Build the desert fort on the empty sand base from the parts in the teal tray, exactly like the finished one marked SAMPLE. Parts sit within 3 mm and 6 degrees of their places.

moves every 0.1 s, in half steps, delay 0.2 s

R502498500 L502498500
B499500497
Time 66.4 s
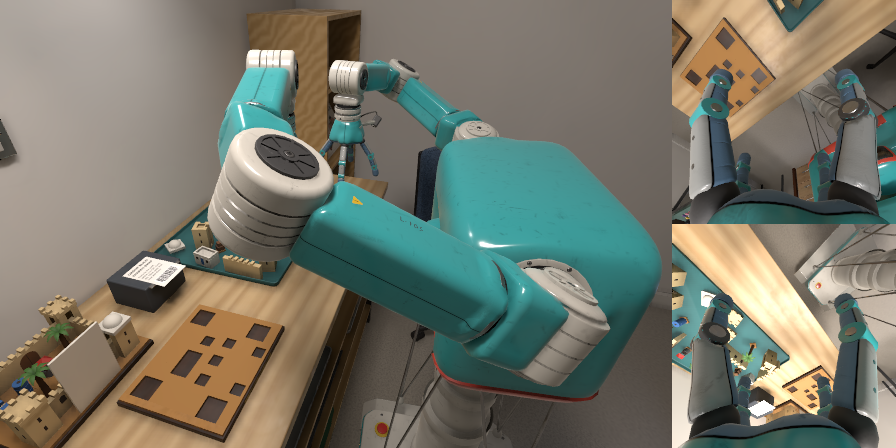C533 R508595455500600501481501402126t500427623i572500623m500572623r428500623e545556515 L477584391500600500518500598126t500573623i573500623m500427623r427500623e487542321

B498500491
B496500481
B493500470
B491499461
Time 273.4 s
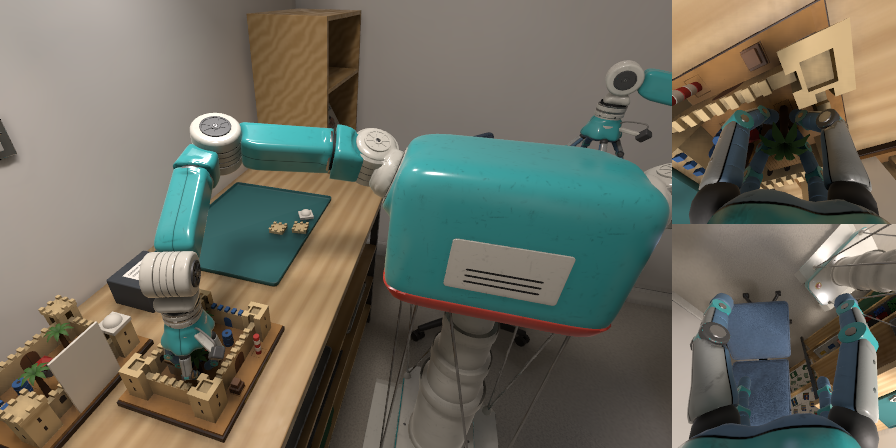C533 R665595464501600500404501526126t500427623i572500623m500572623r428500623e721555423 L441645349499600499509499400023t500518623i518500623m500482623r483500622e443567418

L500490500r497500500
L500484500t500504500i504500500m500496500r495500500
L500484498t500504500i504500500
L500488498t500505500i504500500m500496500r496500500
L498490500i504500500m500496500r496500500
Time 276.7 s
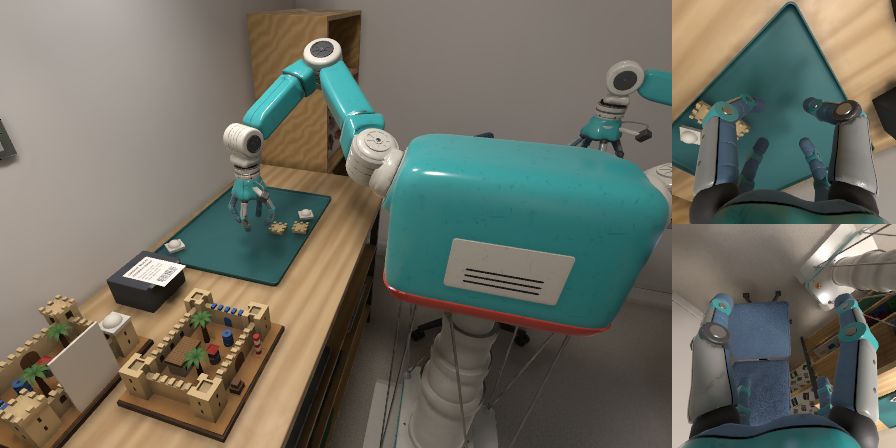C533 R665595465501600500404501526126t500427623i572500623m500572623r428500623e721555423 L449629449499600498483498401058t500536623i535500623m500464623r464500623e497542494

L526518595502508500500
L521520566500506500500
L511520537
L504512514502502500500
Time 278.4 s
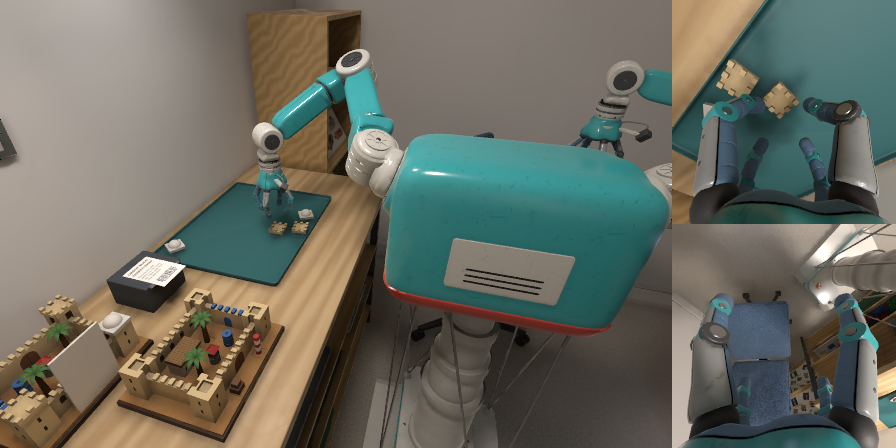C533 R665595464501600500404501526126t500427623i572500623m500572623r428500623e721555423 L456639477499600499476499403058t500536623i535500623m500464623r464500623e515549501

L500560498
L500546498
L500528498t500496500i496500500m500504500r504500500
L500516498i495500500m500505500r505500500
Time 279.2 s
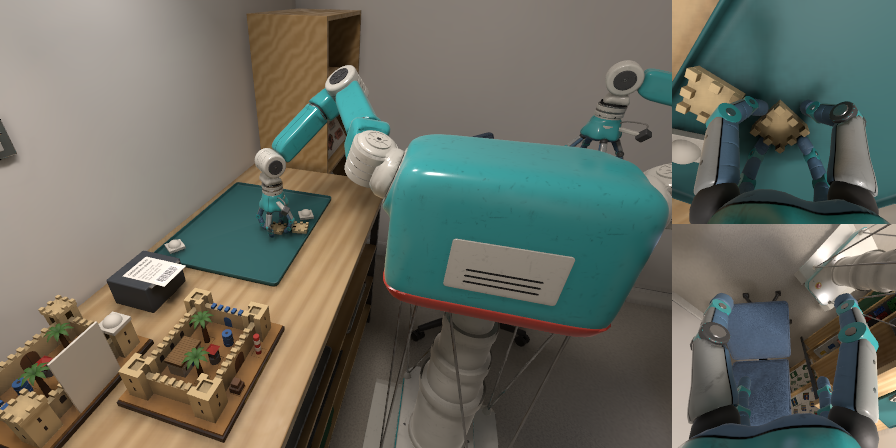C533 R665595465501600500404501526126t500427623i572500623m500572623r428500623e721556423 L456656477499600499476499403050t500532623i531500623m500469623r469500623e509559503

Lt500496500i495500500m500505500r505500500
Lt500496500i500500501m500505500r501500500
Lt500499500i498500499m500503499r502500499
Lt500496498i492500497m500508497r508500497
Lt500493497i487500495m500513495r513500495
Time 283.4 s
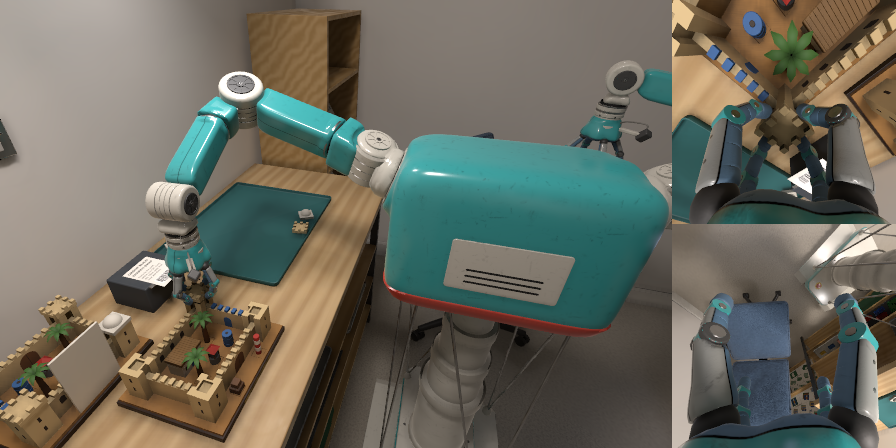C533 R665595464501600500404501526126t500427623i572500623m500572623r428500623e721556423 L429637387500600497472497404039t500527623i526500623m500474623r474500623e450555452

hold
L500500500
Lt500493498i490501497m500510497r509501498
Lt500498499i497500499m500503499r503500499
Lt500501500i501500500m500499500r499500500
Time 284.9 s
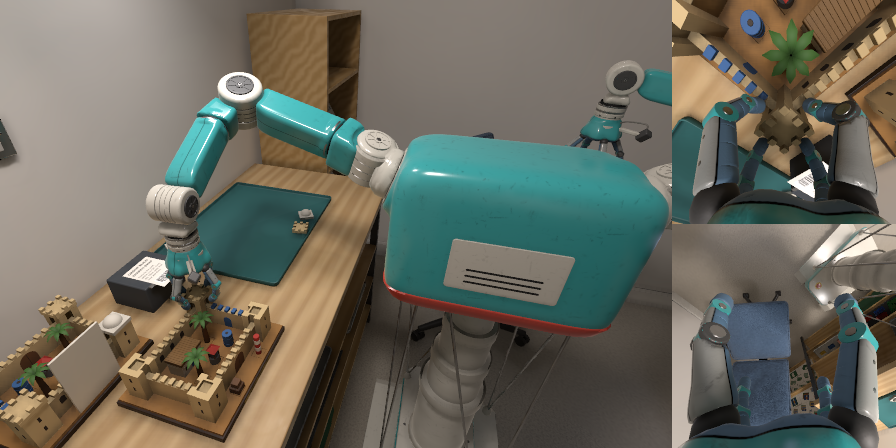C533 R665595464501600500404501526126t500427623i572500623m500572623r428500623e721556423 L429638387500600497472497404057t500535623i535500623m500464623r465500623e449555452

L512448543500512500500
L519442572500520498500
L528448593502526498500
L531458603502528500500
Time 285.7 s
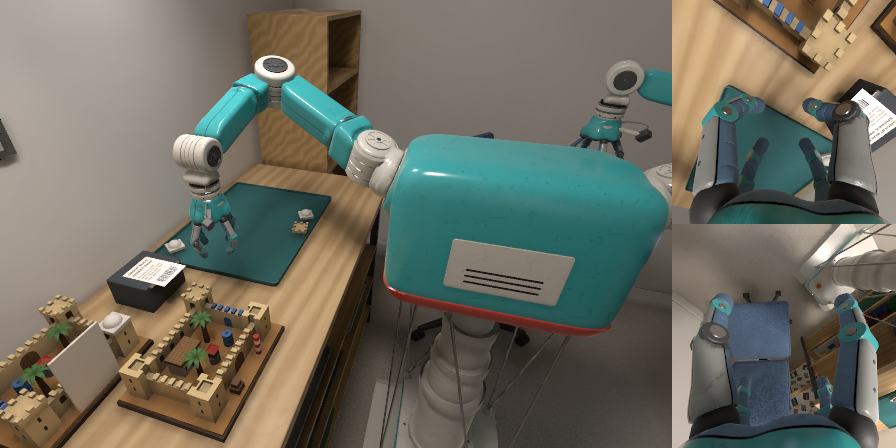C533 R665595464501600500404501526126t500427623i572500623m500572623r428500623e721555423 L437622413500600497450498413058t500535623i536500623m500464623r465500623e467549477

L541492612500528498500
L543494611502528498500
L545496611502528500500
L548500609502526500500
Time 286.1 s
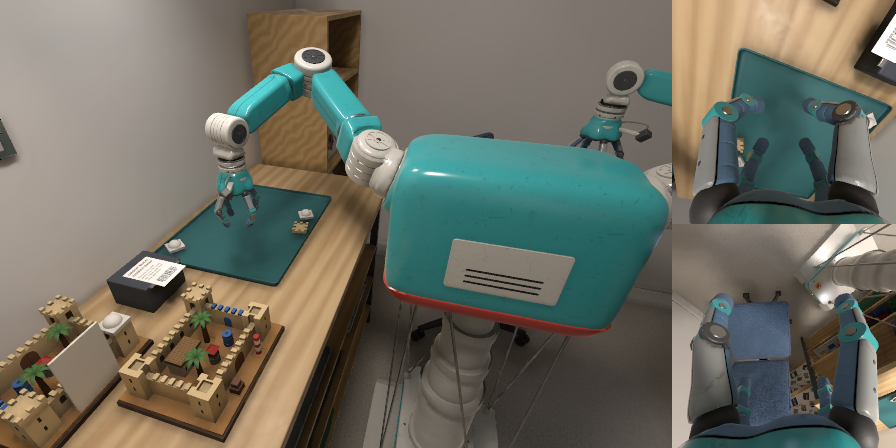C533 R665595464501600500404501526126t500427623i572500623m500572623r428500623e721555423 L444620438499600497433498426058t500535623i536500623m500464623r465500623e489546493

L550502608502526500500
L552506606502528500500
L556510604502528500500
L558514601502528500500
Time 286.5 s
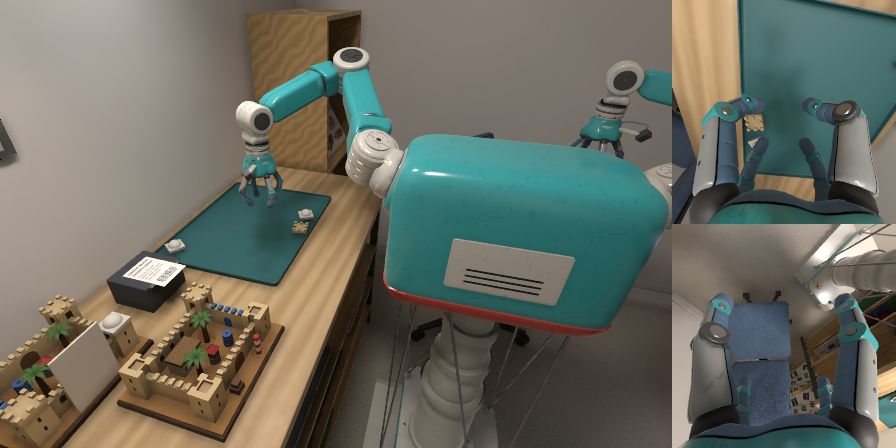C533 R665595465501600500404501526126t500427623i572500623m500572623r428500623e721555423 L454620462499600498419498441058t500535623i536500623m500464623r465500623e514547500

L559520599502528500500
L559528595500528500500
L553538584500524500500
L543546569502520500500
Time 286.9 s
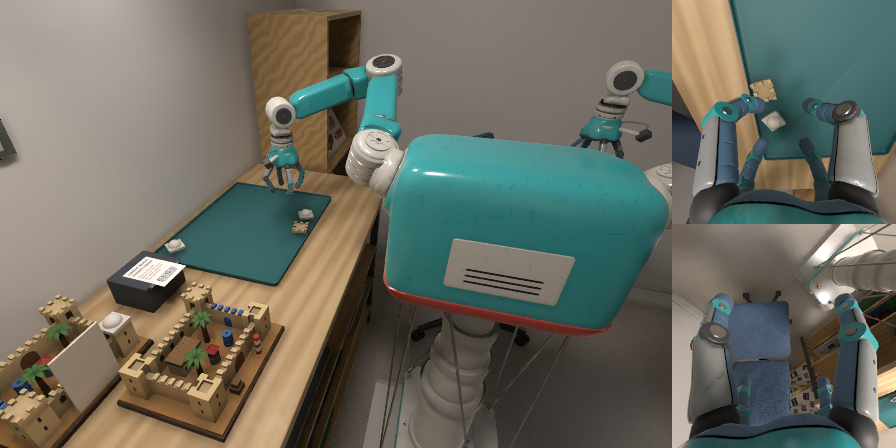C533 R665595465501600500404501526126t500427623i572500623m500572623r428500623e721555423 L466624485498600499409498459058t500535623i536500623m500464623r465500623e536551500

L528544543502514500500
L512536519
L504518503
L500504500
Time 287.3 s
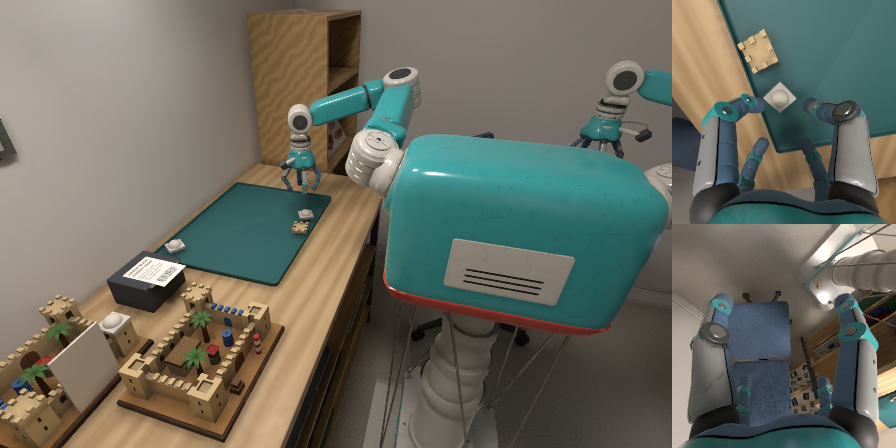C533 R665595465501600500404501526126t500427623i572500623m500572623r428500623e721556423 L475633500498600499404498474058t500535623i536500623m500464623r465500623e546559500

hold
hold
hold
hold
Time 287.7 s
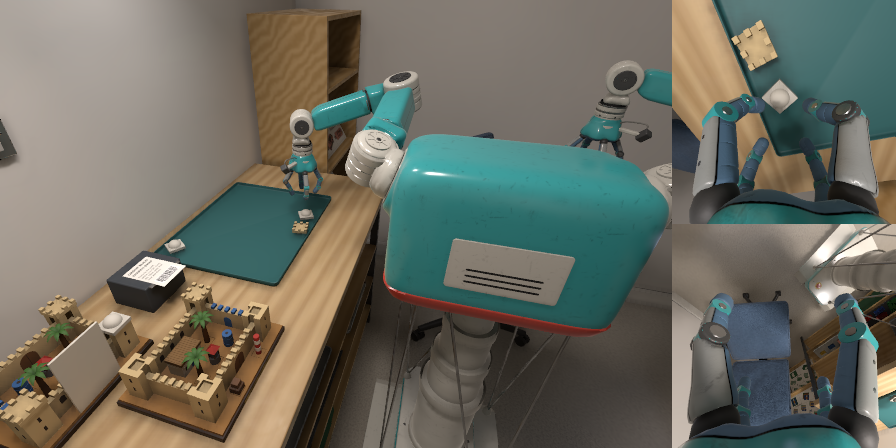C533 R665595464501600500404501526126t500427623i572500623m500572623r428500623e721556423 L476636501498600500403498474058t500535623i536500623m500464623r465500623e546561500

hold
L499496496
hold
hold
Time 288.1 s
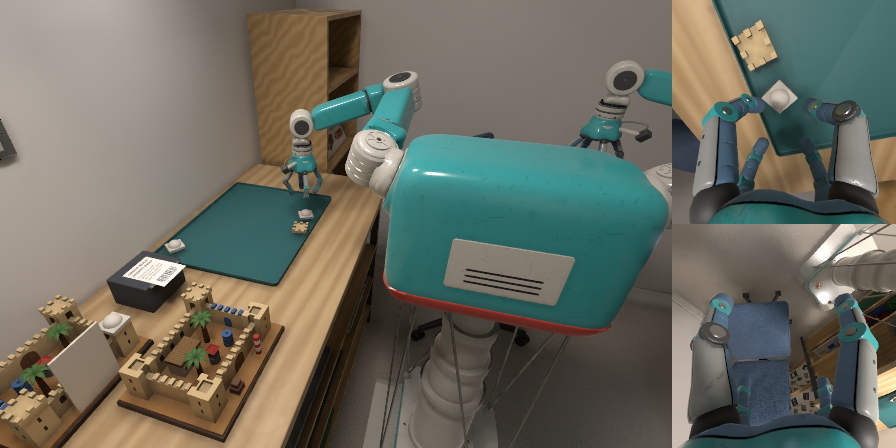C533 R665595465501600500404501526126t500427623i572500623m500572623r428500623e721556423 L476636501498600500403498474058t500535623i536500623m500464623r465500623e546561500

hold
L498510500500502498500
L498524500
L500544498
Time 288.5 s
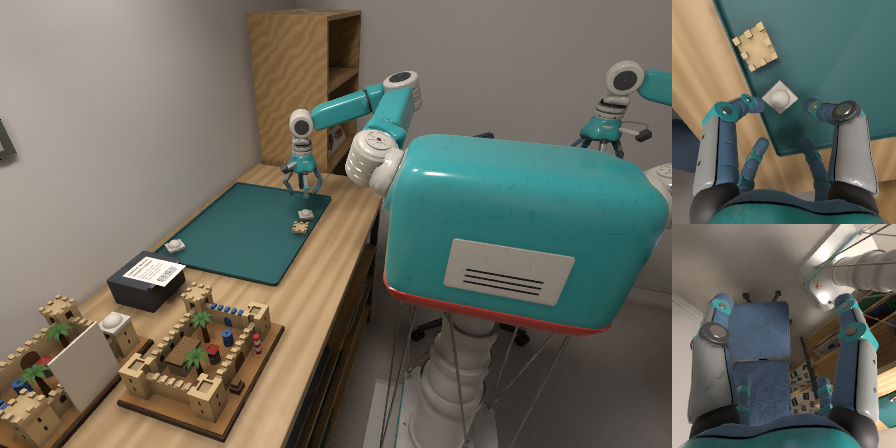C533 R665595465501600500404501526126t500427623i572500623m500572623r428500623e721556423 L476635500498600500403498474058t500535623i536500623m500464623r465500623e546560500

L500556498
L500562498
L500560500
L500546498
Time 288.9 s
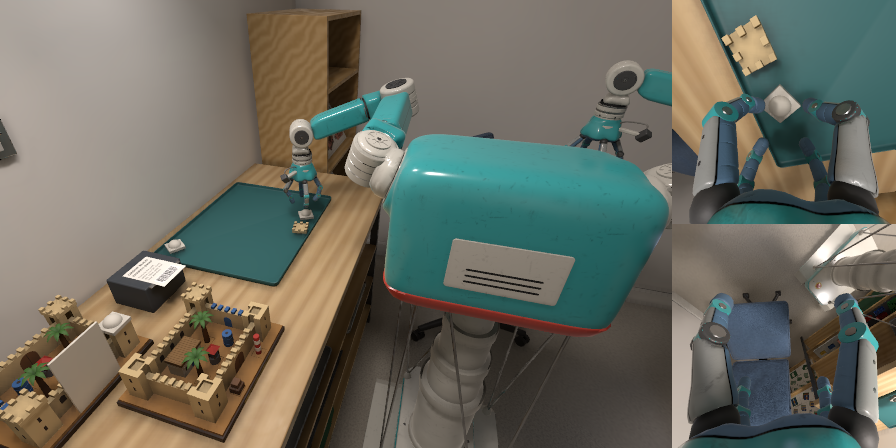C533 R665595465501600500404501526126t500427623i572500623m500572623r428500623e721556423 L476644500499600499403499475058t500535623i536500623m500464623r465500623e545566502

L500528498t500496500i496500500m500504500r504500500
L500514498i495500500m500505500r505500500
L500508500t500495500m500505500
Lt500495500i495500500m500505500r505500500
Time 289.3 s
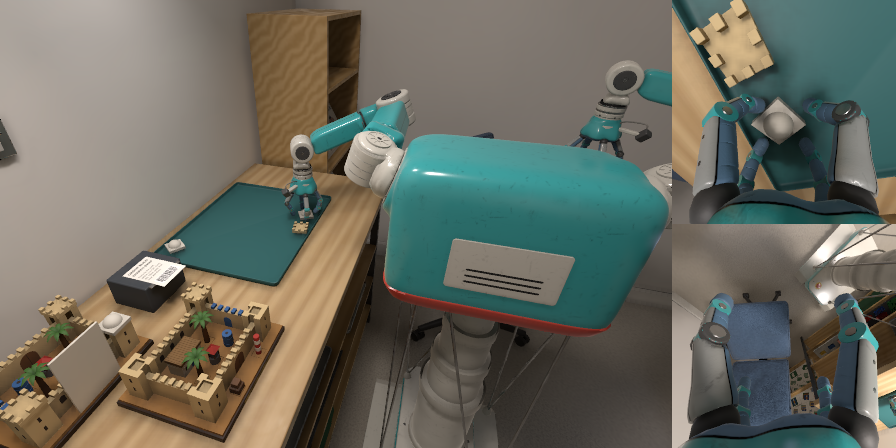C533 R665595465501600500404501526126t500427623i572500623m500572623r428500623e721556423 L476655500499600499403499475057t500535623i535500623m500465623r465500623e543573503

Lt500496500i495500500m500505500r505500500
L500498498t500496500i495500500m500505500
Lt500496500i495500500m500505500r505500500
Lt500500501i499500500m500501500r505500500
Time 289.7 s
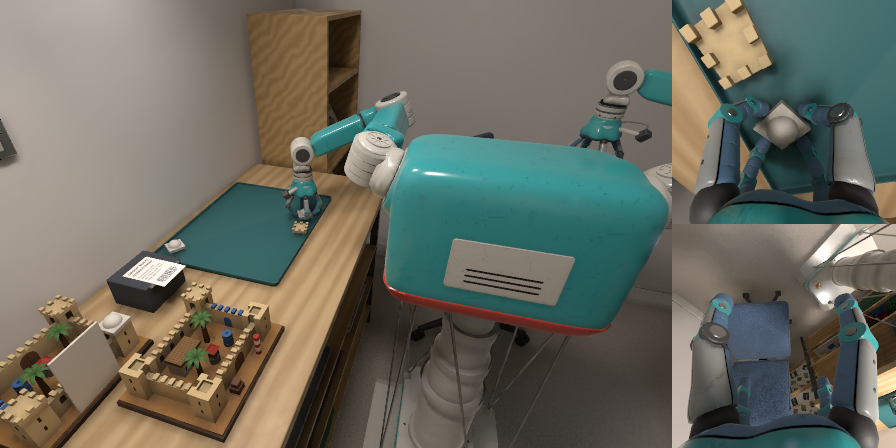C533 R665595465501600500404501526126t500427623i572500623m500572623r428500623e721556423 L476656501499600499403499475044t500529623i529500623m500471623r471500623e543574503

Lt500498499i496500499m500505498r504500499
Lt500494498i491500497m500510497r509500497
Lt500490496i485500495m500515495r513500495
L500494498i486500495m500514495
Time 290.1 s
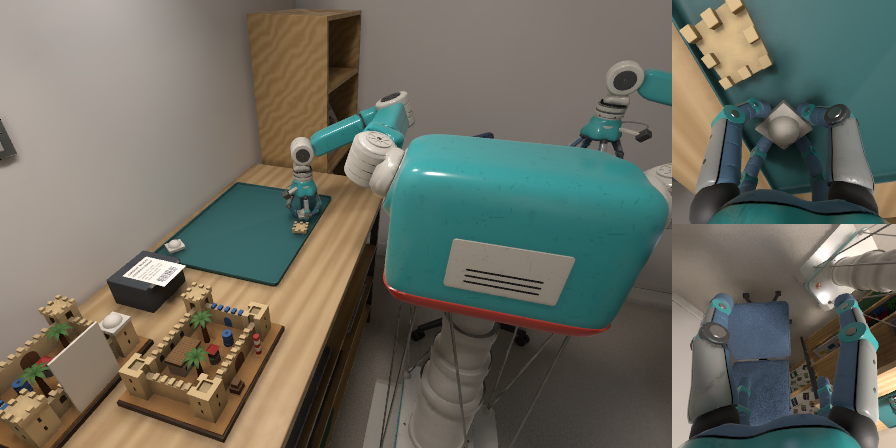C533 R665595465501600500404501526126t500427623i572500623m500572623r428500623e721556423 L476656500499600499403499475042t500528624i528500624m500472623r473500624e543574503

L498476498
L495454493500498500500e500466498
L478434473500490500500e486454500
L459424449500480500500e464450503
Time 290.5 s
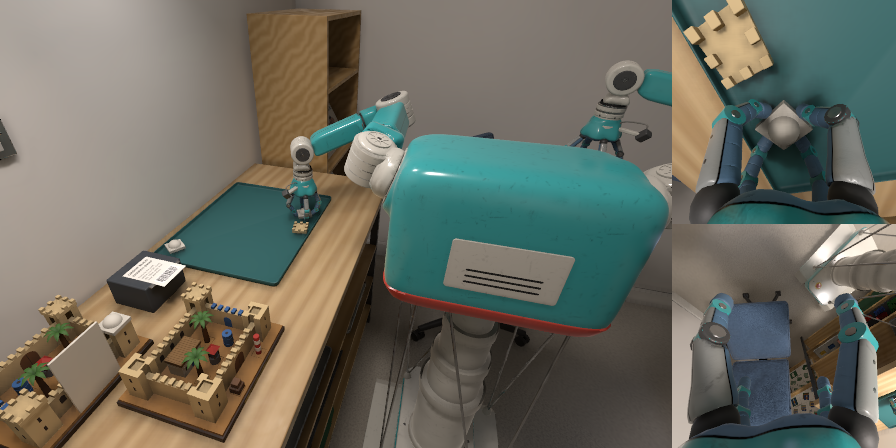C533 R665595465501600500404501526126t500427623i572500623m500572623r428500623e721556423 L476655500499600499403499475039t500526623i527500623m500474623r474500623e543573503

L442434427500472500500
L436450409500468500500
L433462400500470500500
L434472392500472500500
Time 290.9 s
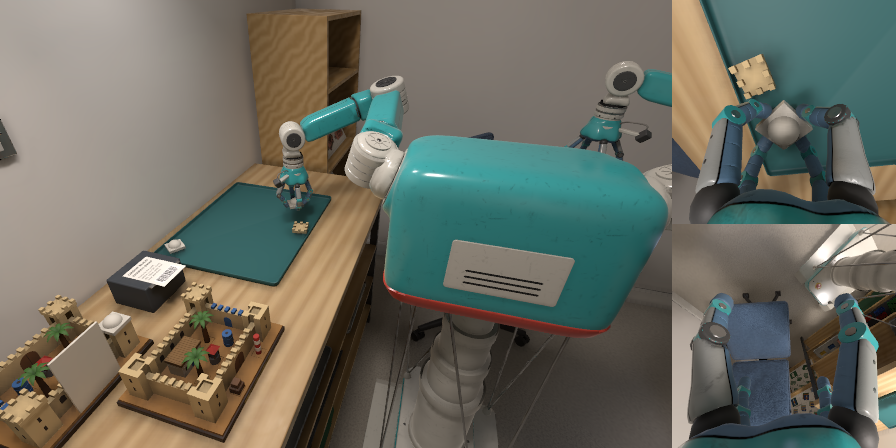C533 R665595464501600500404501526126t500427623i572500623m500572623r428500623e721556423 L468641490499600499407499462039t500526623i527500623m500474623r474500623e536563503

L439478385500472500500
L446482382500474500500
L456486377500476500500
L464488376500478500500
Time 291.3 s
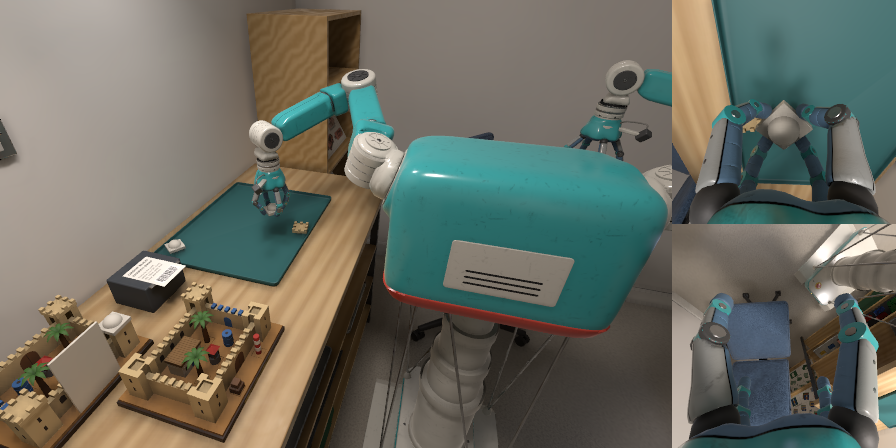C533 R665595465501600500404501526126t500427623i572500623m500572623r428500623e721556423 L455634468499600500418499443039t500526623i527500623m500474623r474500623e515560504

L473490372500478500500
L483492369498478500500
L493492368498476500500
L501494371500476500500
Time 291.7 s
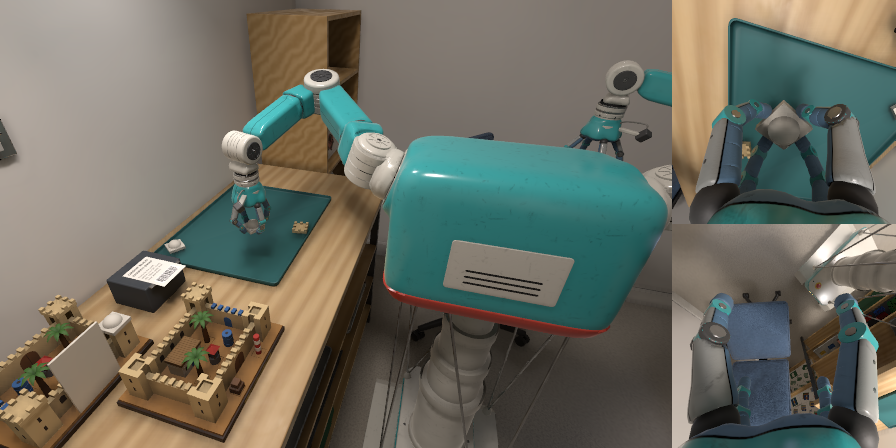C533 R665595465501600500404501526126t500427623i572500623m500572623r428500623e721556423 L447632441499600500429500430039t500526623i527500623m500474623r474500623e489560498

L514494371500476500500
L522496372498476500500
L530498375498474500500
L537500380500470500500
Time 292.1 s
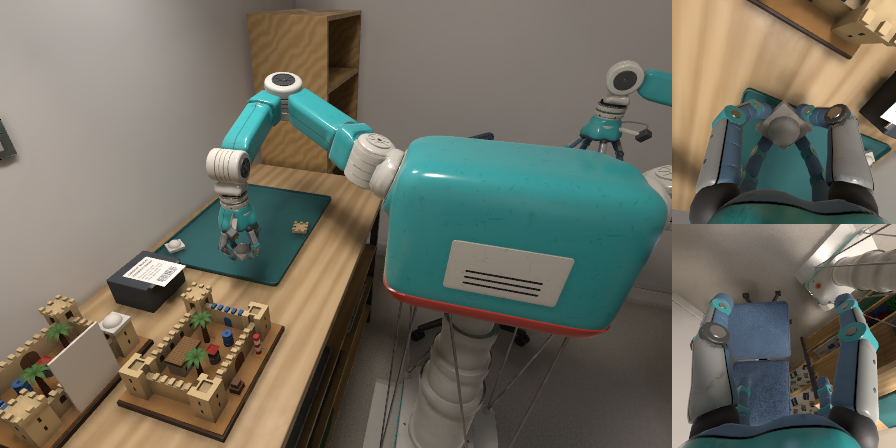C533 R665595464501600500404501526126t500427623i572500623m500572623r428500623e721556423 L448631413500600500442500418039t500526623i527500623m500474623r474500623e466559481

L542502390500470500500
L542506404498472500500
L532510433498478500500
L521514459500486500500
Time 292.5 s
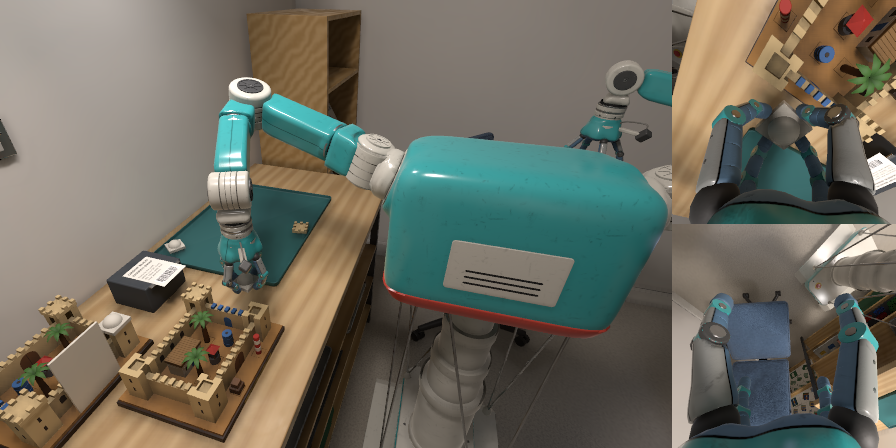C533 R665595464501600500404501526126t500427623i572500623m500572623r428500623e721556423 L456631388500600500461500408039t500526623i527500623m500474623r474500623e451558457

L510510483500492500500
hold
L500498500
hold
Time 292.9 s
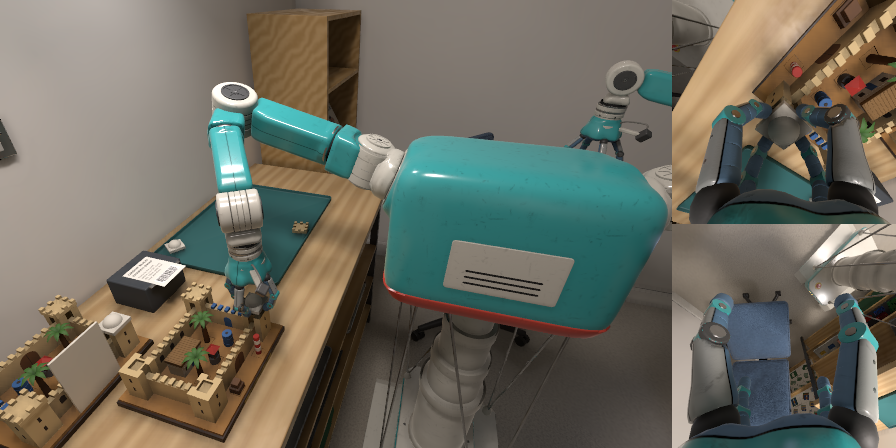C533 R665595464501600500404501526126t500427623i572500623m500572623r428500623e721556423 L462634378500600500472500404039t500526623i527500623m500474623r474500623e447558445

hold
L500502500
L502508500500502500500
L502514500
L500516500
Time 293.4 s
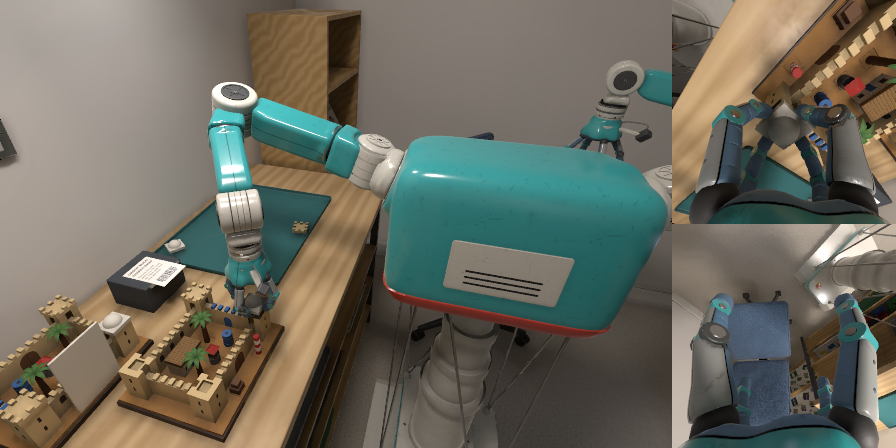C533 R665595464501600500404501526126t500427623i572500623m500572623r428500623e721556423 L462634378499600499472499404039t500526623i527500623m500474623r474500623e447558445

L500510500
hold
L500498500
hold
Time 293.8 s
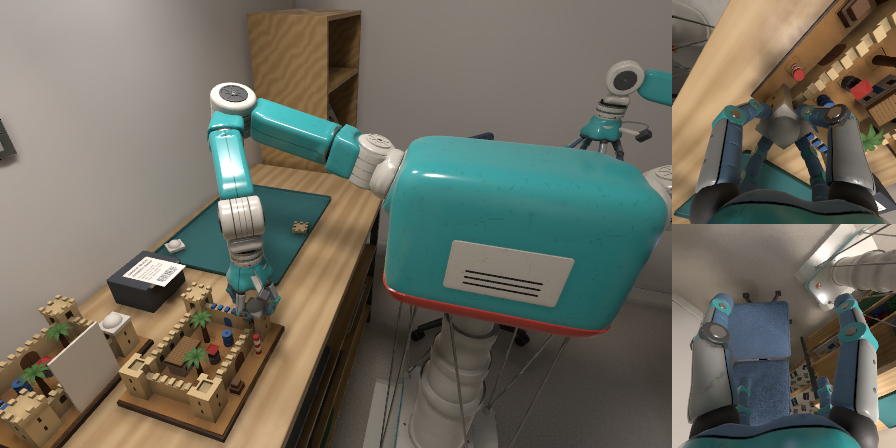C533 R665595464501600500404501526126t500427623i572500623m500572623r428500623e721556423 L462637378500600499471499404039t500526623i527500623m500474623r474500623e446558444

hold
L500502500
L500504498t500494498i490500497m500510497r510500497
Lt500498499i497500499m500503499r503500499
L500500500t500501500i501500500m500499500r499500500
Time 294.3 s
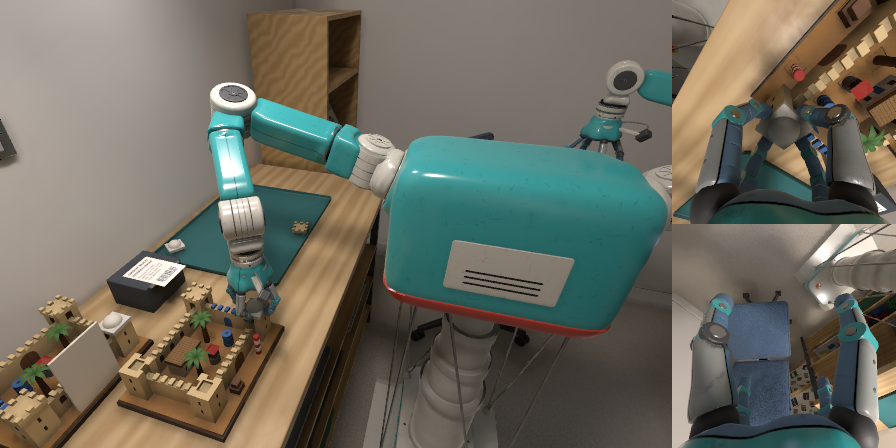C533 R665595464501600500404501526126t500427623i572500623m500572623r428500623e721556423 L462638378499600499471499404039t500526623i526500623m500474623r474500623e446558444

Lt500502500i502500500m500498500r498500500
Lt500503500i503500500m500497500r497500500
Lt500504500i504500500m500496500r496500500
Lt500507500i507500500m500493500r493500500
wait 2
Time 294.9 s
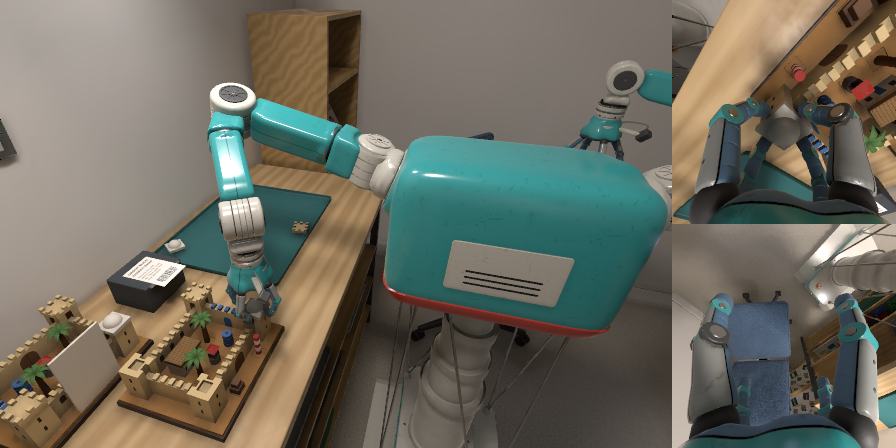C533 R665595464501600500404501526126t500427623i572500623m500572623r428500623e721556423 L462638378500600499471499404046t500530623i530500623m500470623r471500623e446558444

hold
L498494500t500504500i504500500m500496500r496500500
L497476504t500512500i512500500m500488500r488500500
L494456513t500520500i520500500m500480500r480500500
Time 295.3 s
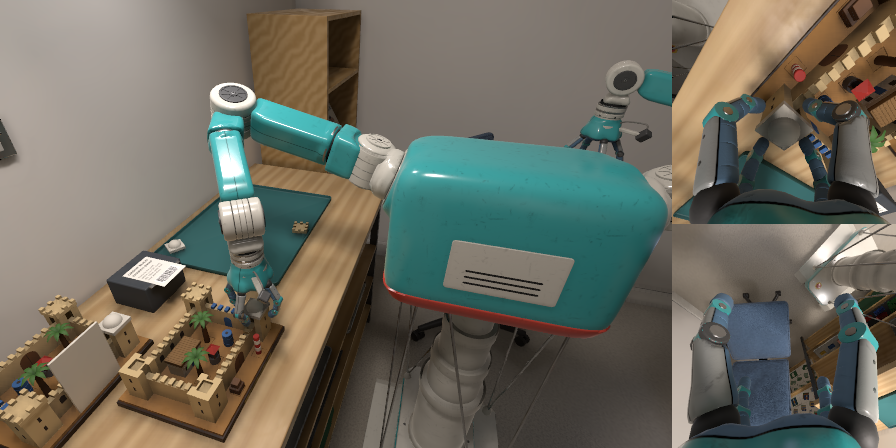C533 R665595464501600500404501526126t500427623i572500623m500572623r428500623e721556423 L462638378500600499471499404057t500535623i535500623m500465623r465500623e446558444

L481438543500496500500t500523500i526500500m500474500r474500500
L469430575500494500500t500527500i528500500m500472500r472500500
L463442604500492500500t500519500i520500499m500480499
L463460620500492500500r489500499
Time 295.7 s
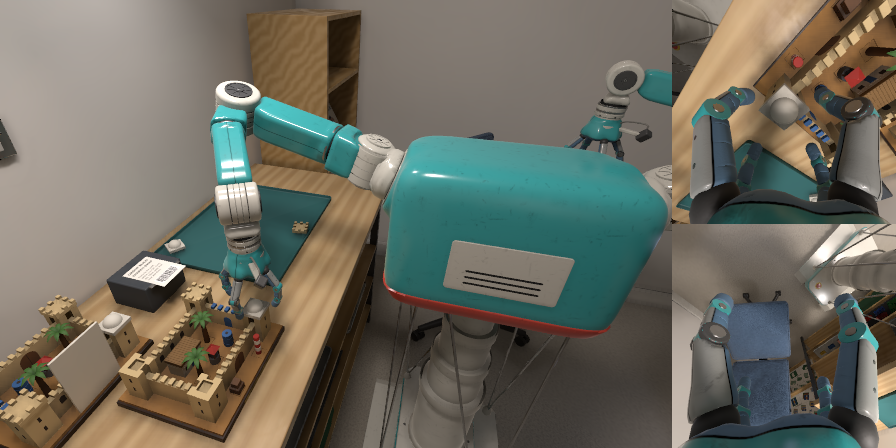C533 R665595464501600500404501526126t500427623i572500623m500572623r428500623e721556423 L460630382499600499472499404093t500554623i553500624m500448624r448500624e449558452

L470474629500492500500t500504499
L479482632502492500500t500501500e596524615
L489488635502492500500e606530601
L499494633502494500500t500499500
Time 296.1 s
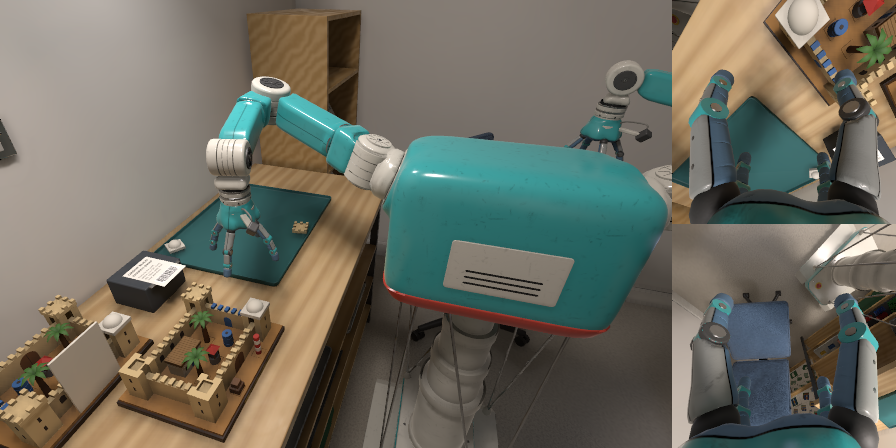C533 R665595464501600500404501526126t500427623i572500623m500572623r428500623e721556423 L452621406499600498478498402126t500573623i572500623m500428623r428500623e463561479

L513498635502494500500
L525500632502494500500
L539504628500494500500
L550508625500492498500
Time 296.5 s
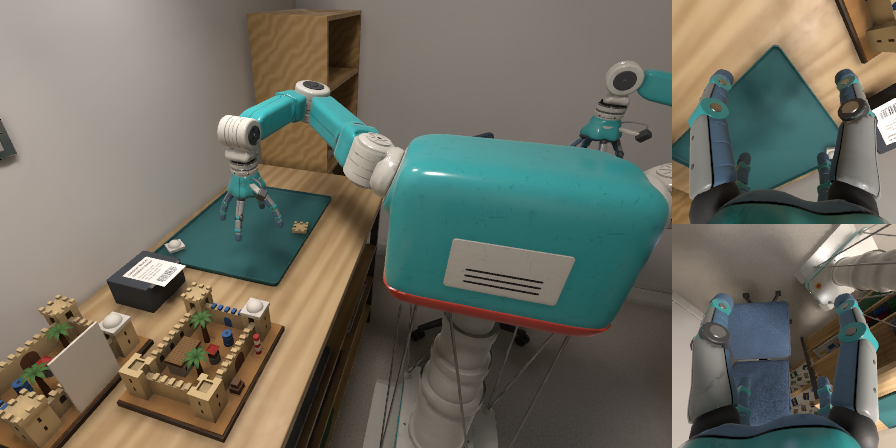C533 R665595464501600500404501526126t500427623i572500623m500572623r428500623e721555423 L451619436499600499483498401126t500573623i572500623m500428623r428500623e488567499

L562516619502492498500
L569526610502492500500
L568540590502492500500
L564552570500494500500
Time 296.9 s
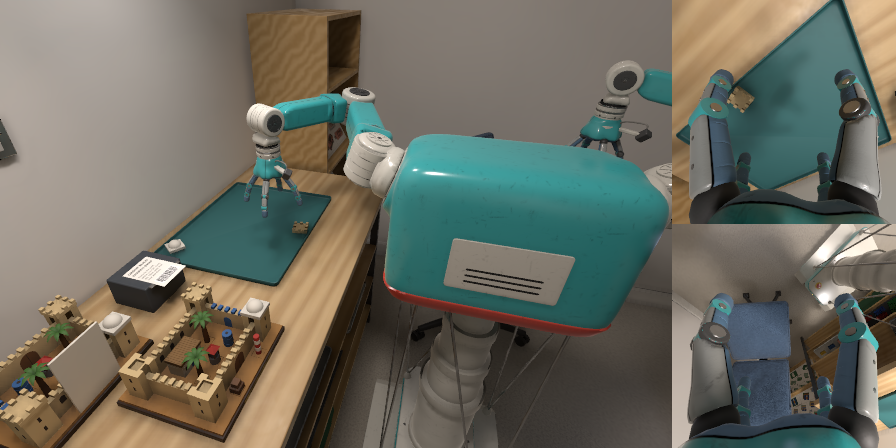C533 R665595465501600500404501526126t500427623i572500623m500572623r428500623e721555423 L461622463499600498488498401126t500572623i572500623m500428623r428500623e520573506

L542552541500496500500
L518542518
L504524503
hold
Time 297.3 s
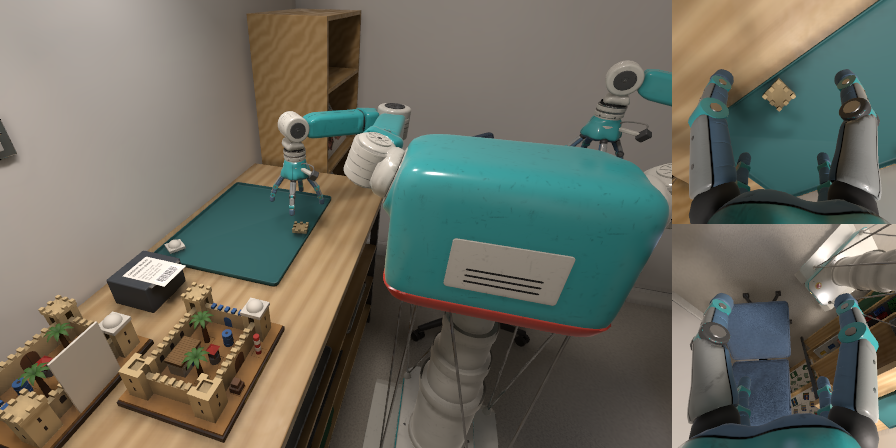C533 R665595465501600500404501526126t500427623i572500623m500572623r428500623e721555423 L474632479499600498492498400126t500572623i572500623m500428623r428500623e543582503

hold
hold
hold
Li504500498r496500498
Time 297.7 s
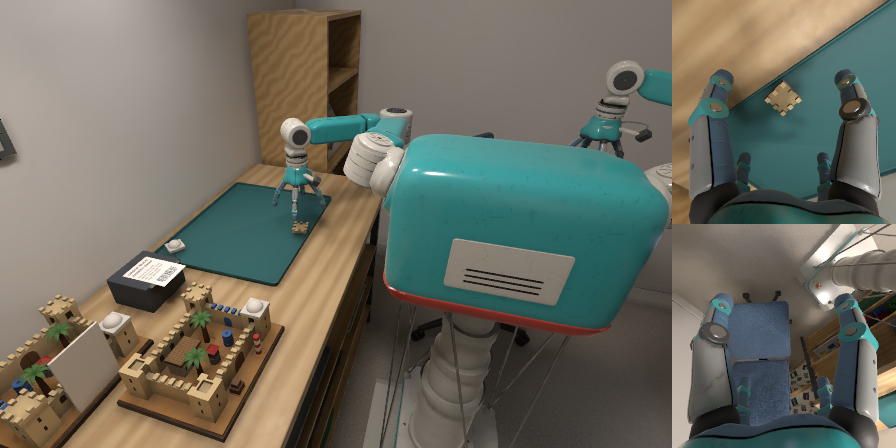C533 R665595465501600500404501526126t500427623i572500623m500572623r428500623e721555423 L474636480499600498493498400126t500572623i572500623m500428623r428500623e544584503

Li512500494r488500494
Li515500492r488500494
Li517500490r482500488
Li514500491r485500489
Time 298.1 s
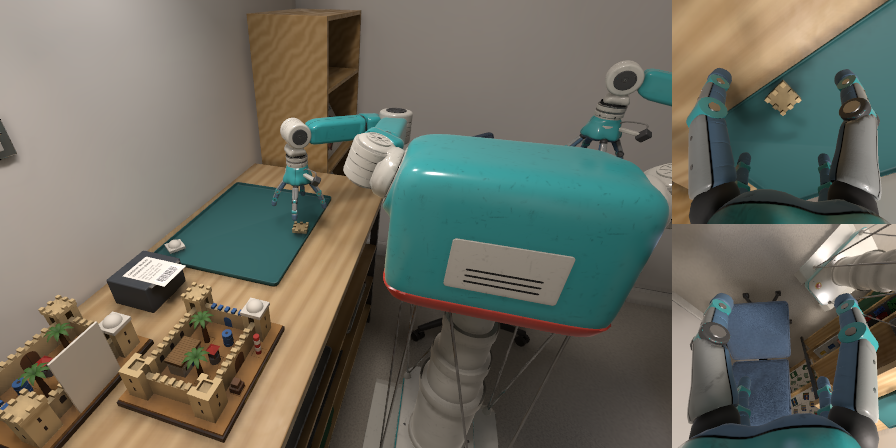C533 R665595465501600500404501526126t500427623i572500623m500572623r428500623e721555423 L474636480499600499493499400126t500572623i576500621m500428623r424500622e544584503

Li510500492
hold
Lr498500499
Lt500496500m500504500r499500499
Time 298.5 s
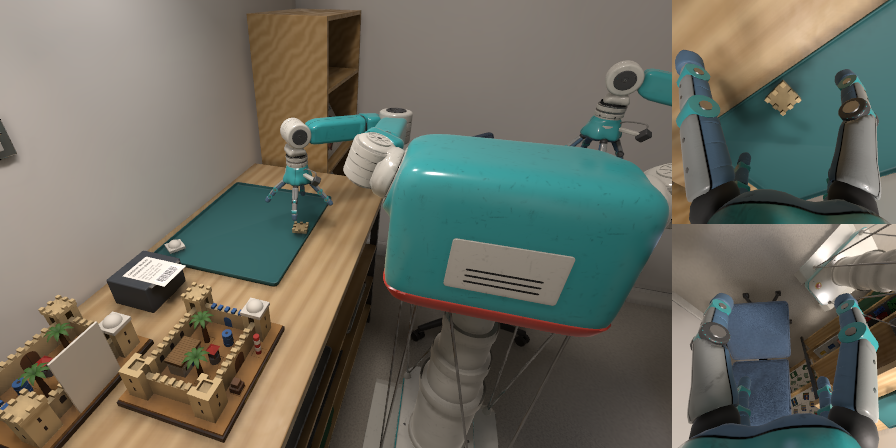C533 R665595465501600500404501526126t500427623i572500623m500572623r428500623e721555423 L474636480499600499493499400126t500573623i594500610m500428623r407500610e544584503

Lt500488500m500512500
Lt500488500m500512500
Lt500489500m500511500
Lt500493500m500511500
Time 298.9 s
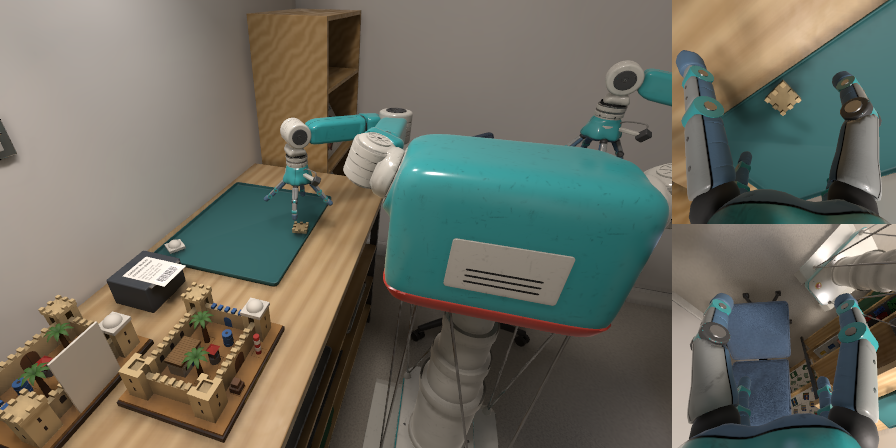C533 R665595465501600500404501526126t500427623i572500623m500572623r428500623e721555423 L474636480499600499493499400122t500568623i593500612m500432624r405500609e544584503

Lt500495500m500511500
Lt500495500m500511500
Lt500495500m500511500
Lt500493500m500511500
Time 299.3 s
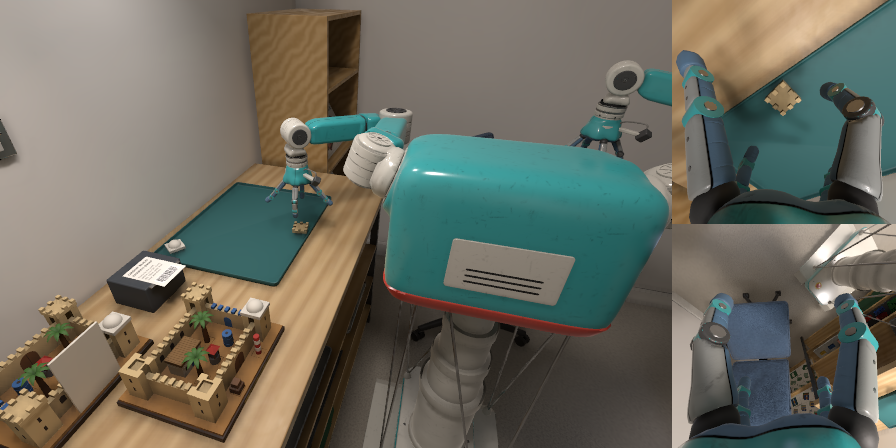C533 R665595465501600500404501526126t500427623i572500623m500572623r428500623e721555423 L474636480499600499493499400096t500556623i593500612m500447623r408500612e544584503

Lt500492500m500512500
Lt500492500m500505500
Lt500492500m500505500
Lt500492500
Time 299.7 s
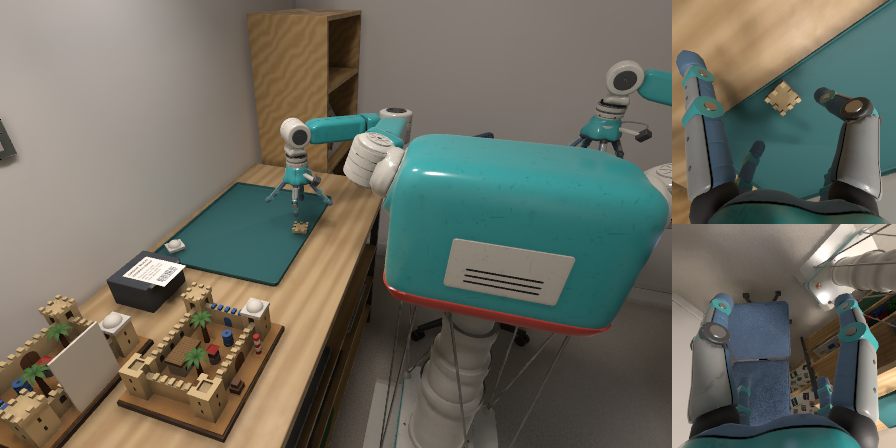C533 R665595465501600500404501526126t500427623i572500623m500572623r428500623e721555423 L474636480499600499493498400076t500548623i593500612m500459623r408500612e544584503

Lt500499499m500505499
Lt500495499i502500498m500510498r498500498
Lt500499500i504500497m500501500r496500497
Lt500494500i503500497m500505499r497500497
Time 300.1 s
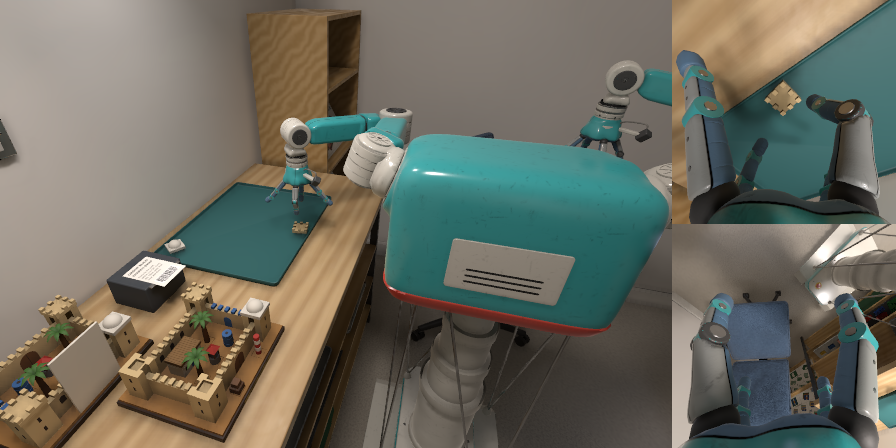C533 R665595465501600500404501526126t500427623i572500623m500572623r428500623e721555423 L474636480499600499493498400063t500540623i593500612m500464623r408500612e544584503

Lt500497501i502500498m500496501r498500498
Lt500498500i503500497r497500497
Li502500498
Li502500498r497500497
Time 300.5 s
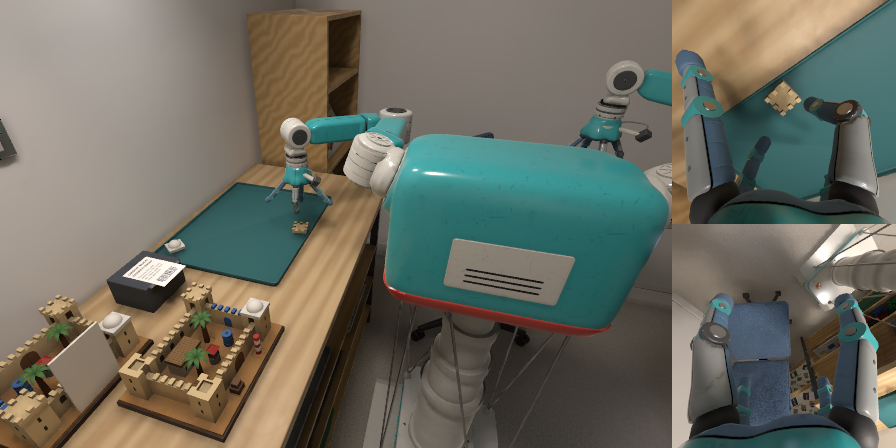C533 R665595465501600500404501526126t500427623i572500623m500572623r428500623e721555423 L474636480499600499493498400054t500536623i593500612m500468623r408500612e544584503

hold
Li502500498m500499500r497500497
L500500500
L500510500
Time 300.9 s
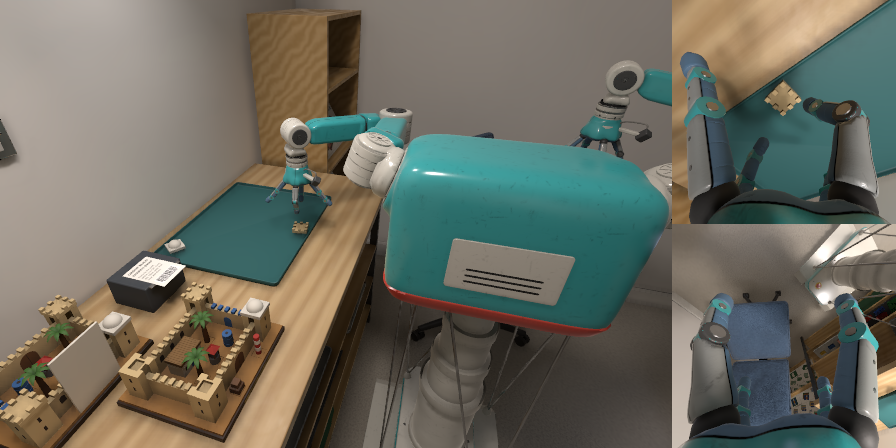C533 R665595465501600500404501526126t500427623i572500623m500572623r428500623e721555423 L474636480499600499493498400057t500536623i591500613m500465623r409500613e544584503

L500524500i504500497
L500540500
L500554498
L500562498i503500497
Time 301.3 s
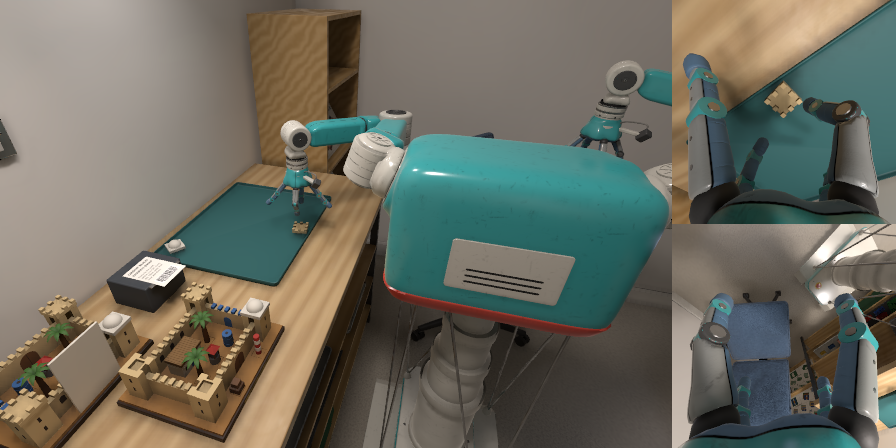C533 R665595464501600500404501526126t500427623i572500623m500572623r428500623e721555423 L474638480499600499493499400058t500536623i590500614m500464623r409500613e544586503

L500560498i503500497
L500546498i503500497
L500528498502500500500t500496500m500505500r495500496
L500516498t500495500
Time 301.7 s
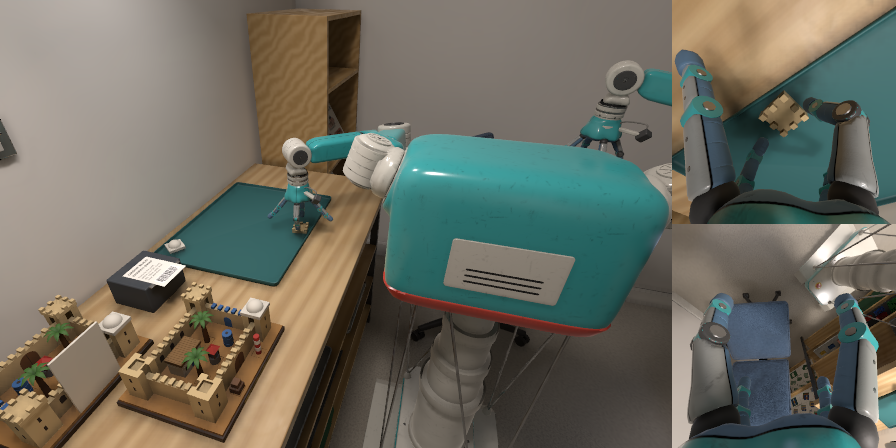C533 R665595465501600500404501526126t500427623i572500623m500572623r428500623e721555423 L474651480499600498493498400058t500536623i593500612m500464623r409500613e544594501

L500508498m500505500
L500502500t500495500i503500497m500505500
Lt500495500m500505500
Lt500495500m500505500
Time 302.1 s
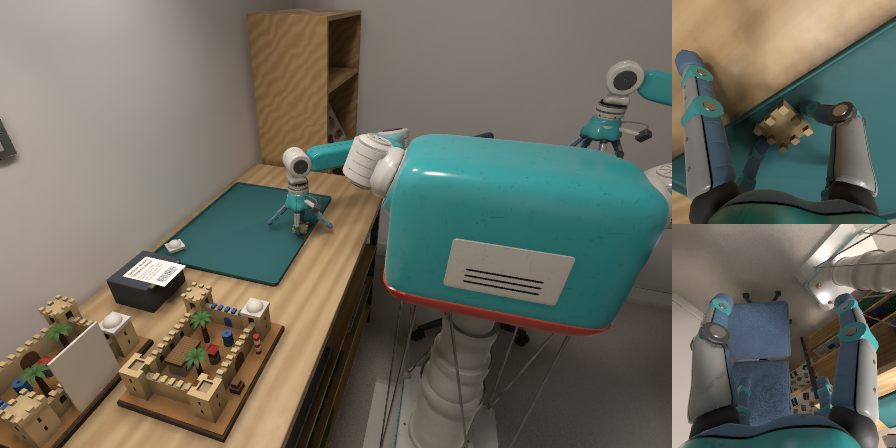C533 R665595465501600500404501526126t500427623i572500623m500572623r428500623e721555423 L474656480499600499492499400050t500532623i593500611m500469623r405500610e544597501

Lt500495500m500505500
Lt500499500m500503499
Lt500496498i502500498m500508497r501500500
Lt500492497i499500500m500513495r503500503
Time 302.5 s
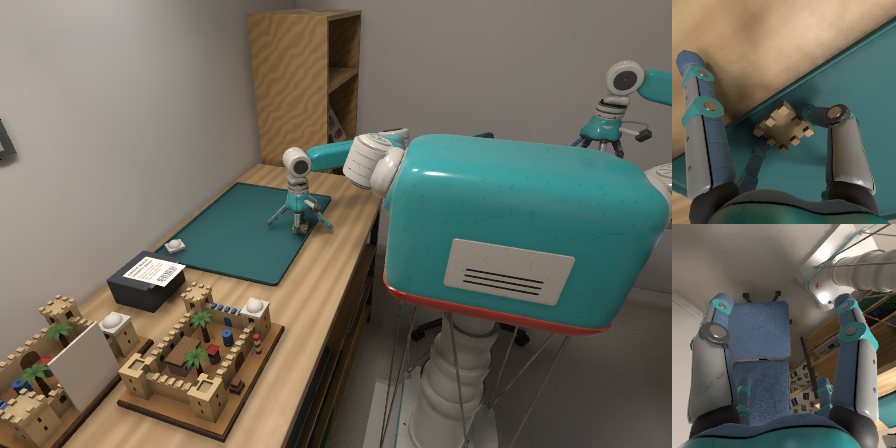C533 R665595465501600500404501526126t500427623i572500623m500572623r428500623e721555423 L474656480499600499492499400041t500527623i593500612m500472624r404500609e544597501

Lt500490496i497500503m500514495r505500504
L498494498i496500503r505500504
L498478498500498500500i496500503r505500504
L495456495r505500504
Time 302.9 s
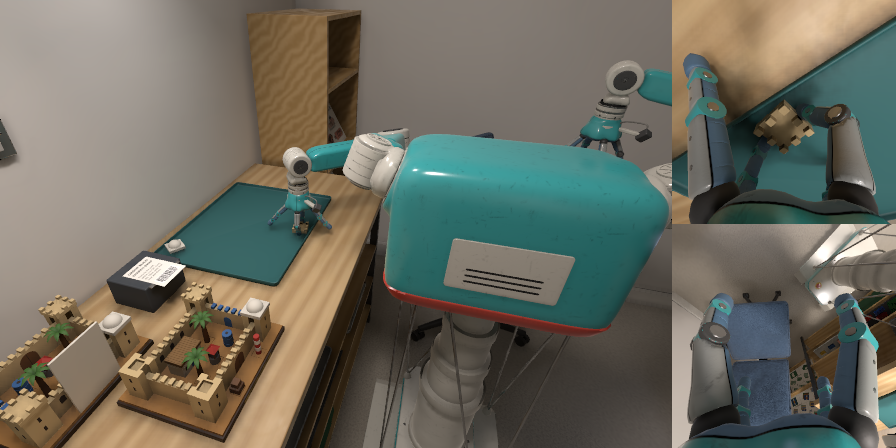C533 R665595465501600500404501526126t500427623i572500623m500572623r428500623e721555423 L474656480499600499492499400039t500527623i589500614m500474623r407500612e544597501

L477438475500490500500i496500502r506500504
L454430454500480500500
L437438432500474498500r505500503
L428450414500472498500i496500502r506500503
